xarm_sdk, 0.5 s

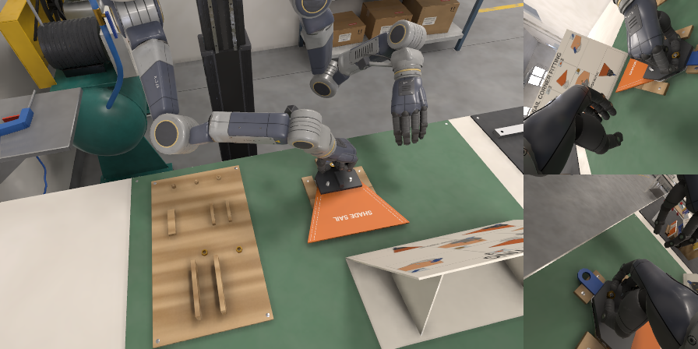R 397 205 11, 0 -1 -100, -24 97 -1, 5, tips 18 33 106, 19 63 108, 7 43 66, -10 42 59, -22 40 54. L 400 377 96, 33 18 -93, -83 52 -20, 30, tips 15 -24 125, 21 -69 126, 4 -69 125, -12 -70 122, -27 -72 109. Base. Camera 909 -79 699, -61 11 -78, 22 98 -3
right.set_servo_cartesian([397.1, 204.5, 10.7, -179.5, -0.4, -166.4])
right.set_gripper_position(48)
right.move_thumb(17.5, 32.9, 106.3)
right.move_index(19.2, 63.1, 107.6)
right.move_middle(6.7, 43.5, 65.8)
right.move_ring(-9.8, 41.5, 58.8)
right.move_little(-21.5, 40.3, 53.5)
left.set_servo_cartesian([400.4, 377.1, 95.8, -167.8, 18.8, -118.2])
left.set_gripper_position(267)
left.move_thumb(14.6, -24.1, 124.8)
left.move_index(21.0, -69.2, 125.9)
left.move_middle(4.1, -69.4, 125.4)
left.move_ring(-12.4, -69.9, 121.7)
left.move_little(-27.1, -72.3, 109.2)
base.move(0.0, 0.0, 0.0)

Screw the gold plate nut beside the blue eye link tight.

right.set_servo_cartesian([396.4, 206.8, 11.8, -179.9, 0.0, -137.9])
right.set_gripper_position(0)
right.move_thumb(19.7, 54.4, 94.9)
right.move_index(21.9, 43.9, 98.0)
right.move_middle(6.0, 43.0, 68.5)
right.move_ring(-9.7, 40.4, 60.7)
right.move_little(-20.5, 40.0, 56.6)
left.set_servo_cartesian([400.2, 377.6, 95.7, -167.8, 18.8, -118.2])
left.set_gripper_position(264)
left.move_thumb(14.8, -24.0, 124.8)
left.move_index(21.0, -69.0, 125.8)
left.move_middle(4.1, -69.1, 125.6)
left.move_ring(-12.5, -69.9, 121.7)
left.move_little(-27.1, -72.2, 109.2)
base.move(0.1, 0.0, 0.0)
